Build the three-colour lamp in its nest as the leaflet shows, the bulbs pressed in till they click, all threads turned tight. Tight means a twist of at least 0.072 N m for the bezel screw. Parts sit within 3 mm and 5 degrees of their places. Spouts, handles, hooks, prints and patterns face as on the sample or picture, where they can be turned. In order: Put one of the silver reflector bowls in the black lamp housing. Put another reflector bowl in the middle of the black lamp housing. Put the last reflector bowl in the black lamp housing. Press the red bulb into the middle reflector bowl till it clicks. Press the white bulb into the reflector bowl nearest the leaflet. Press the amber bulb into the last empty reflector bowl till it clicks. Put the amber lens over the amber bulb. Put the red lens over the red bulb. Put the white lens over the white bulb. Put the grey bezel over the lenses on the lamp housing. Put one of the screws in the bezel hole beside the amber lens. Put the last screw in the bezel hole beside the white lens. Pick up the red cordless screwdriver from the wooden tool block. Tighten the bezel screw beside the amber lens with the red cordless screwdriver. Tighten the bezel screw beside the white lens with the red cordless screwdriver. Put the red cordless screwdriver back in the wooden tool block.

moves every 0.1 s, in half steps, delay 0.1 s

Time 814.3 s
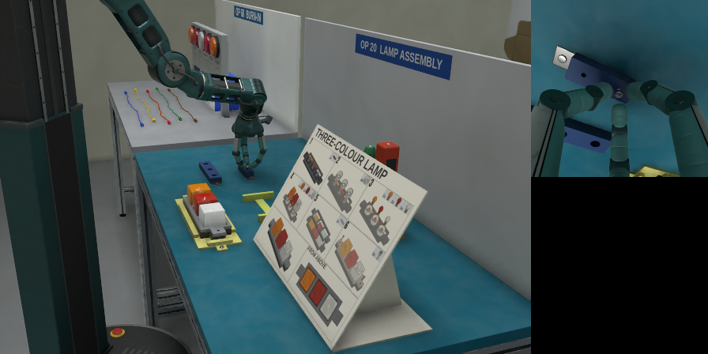C521 R487643664500600500528500404018t500482652i515509653m485509653e438562616

hold
hold
hold
Rt500505500i496497500m504497500
hold
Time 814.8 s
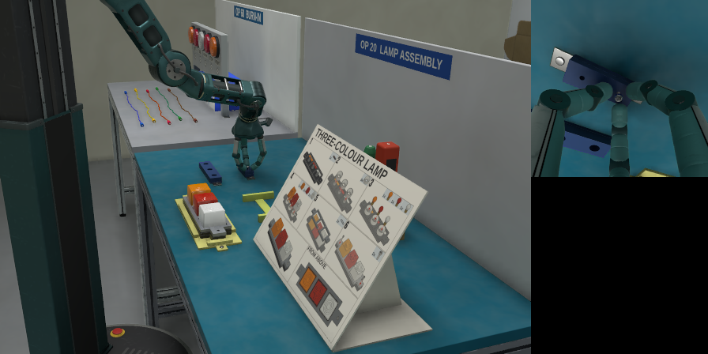C521 R487644664500600500528500404017t500483652i515508653m486508653e439561616

Rm505497500
Rt500505500i495497500m505497500
Rt500505500i495497500m505497500
Rm505497500
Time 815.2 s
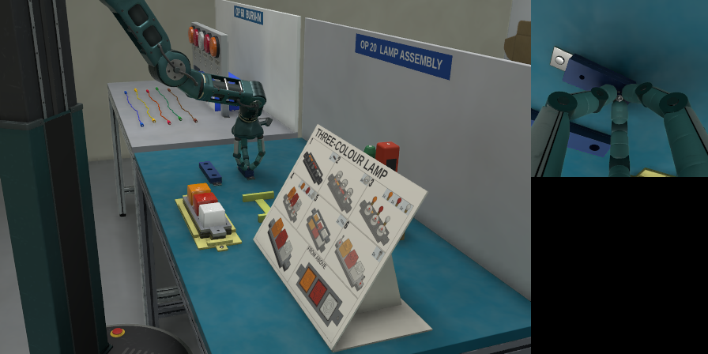C521 R487644664500600500528500404006t500489653i510506653m490506653e439561616

Rt500502498i496498497m504497497
Rt500504497i493496495m507496495
R500502500m507496495
R500496500i494497496
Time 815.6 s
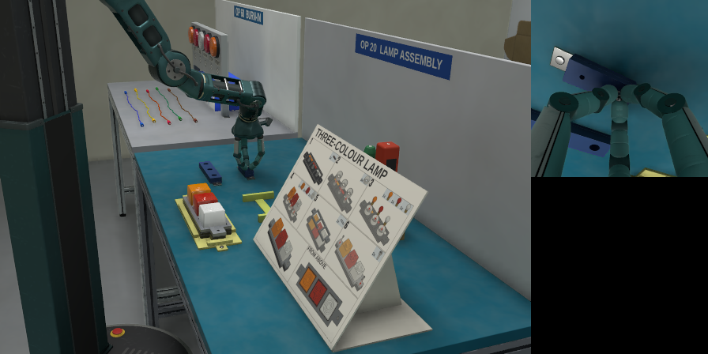C521 R487644664500600500528500404005t500489652i509505652m491505652e439562616

R500490500i495497497
R500486500
R498482499
R500478500
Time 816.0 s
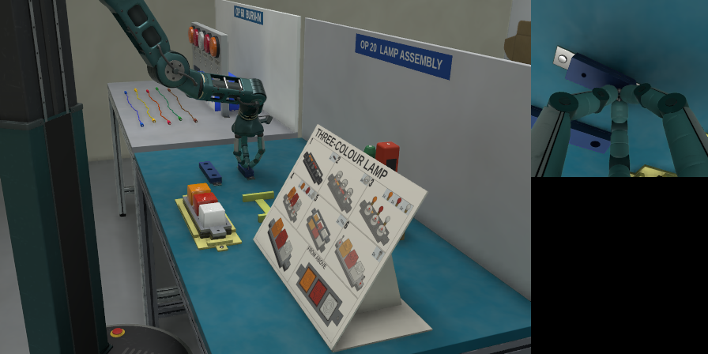C521 R486641664500600500528500404005t500489652i509505652m491505652e437562615

R499470483500504500500
R495462453502514501500
R489460423501520503500
R487462405501524503500
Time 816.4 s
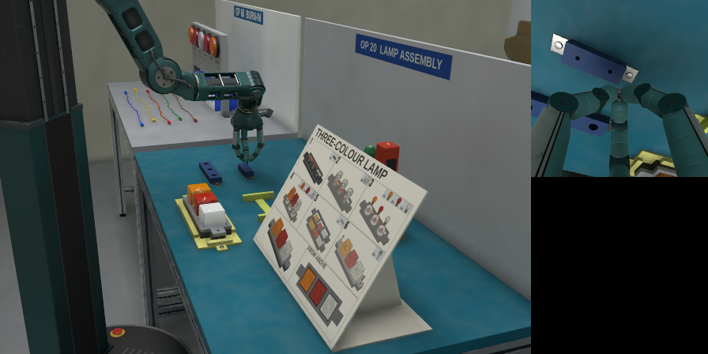C521 R486633655500600501519501402005t500489652i509505652m491505652e430567608

R487466397500526500500
R488470396500524500500
R488472396501524503500
R488476396501526503500
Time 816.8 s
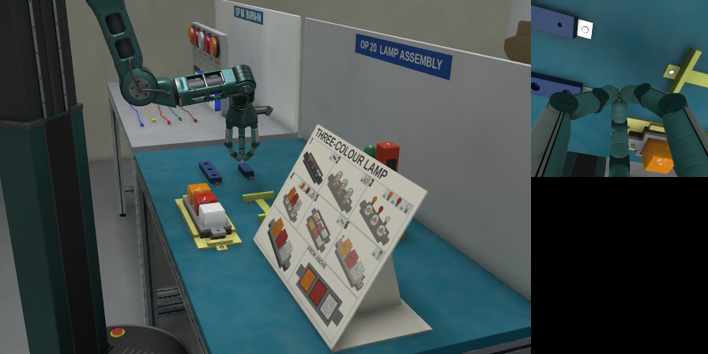C521 R483626632499600502501502400005t500489652i509505652m491505652e419571598

R488480396499526502500
R489480394499524502500
R489482394499524502500
R488484393499524502500
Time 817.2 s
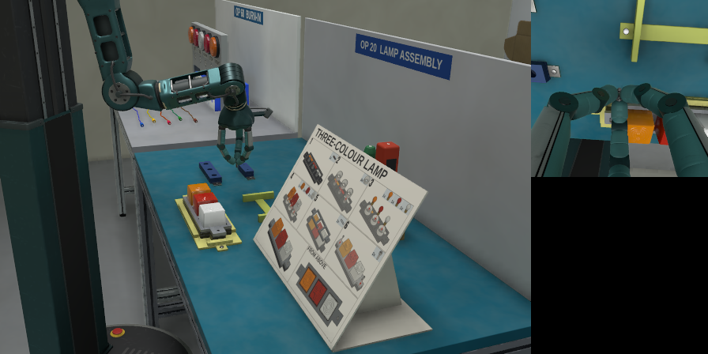C521 R480622610499600503482503402005t500489652i509505652m491505652e412572594

R488488393499524502500
R489490394499524502500
R489494391501526503500
R490496390501526503500
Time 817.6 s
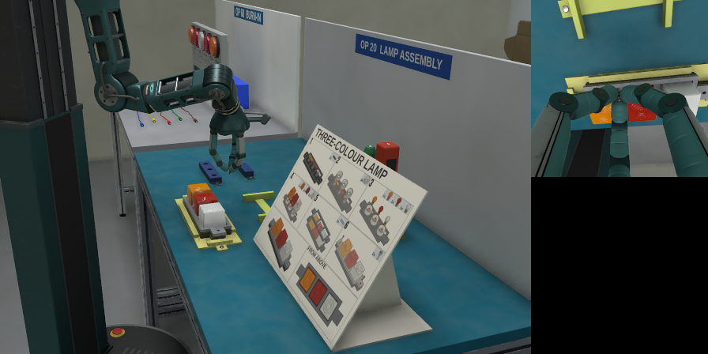C521 R477619586498600504464504407005t500489652i509505652m491505652e411572591

R490502390499524502500
R489510391499524502500
R489520394499526502500m505496497
R490534400499526502500i496496498m505496497
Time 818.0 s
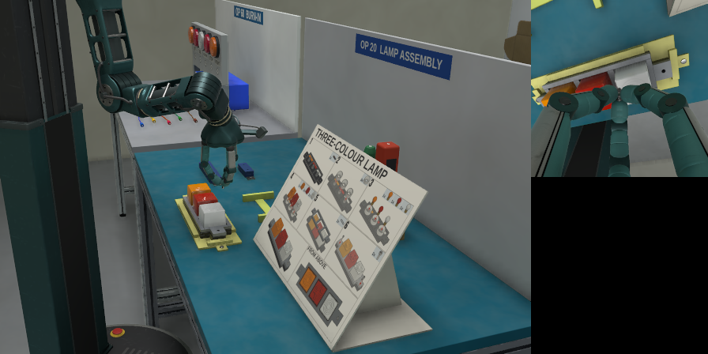C521 R474622560498600506445504417005t500489652i509505652m491505652e414571585

R491548417499522502500i496496498m505496497
R494562445499520502500t500505497i495496497m505495496
R497560472499514502500i495496497m505495497
R499544490i495496497m505496497
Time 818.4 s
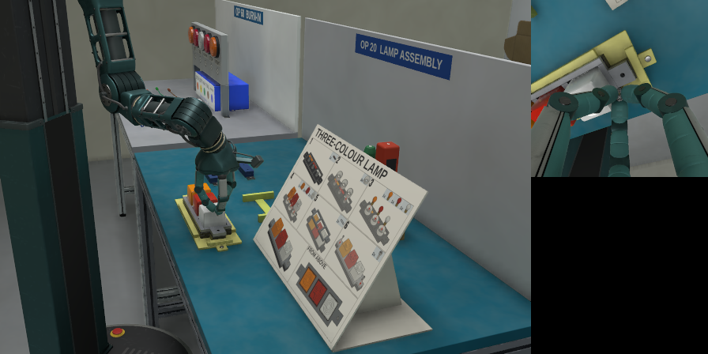C521 R473633550498600506435503424005t500489652i509505652m491505652e417570580

R501524498498502499500i495496497m505496497
Rt500504498i495496497m505495497
Ri495496497m505495497
Ri495496497m505495497
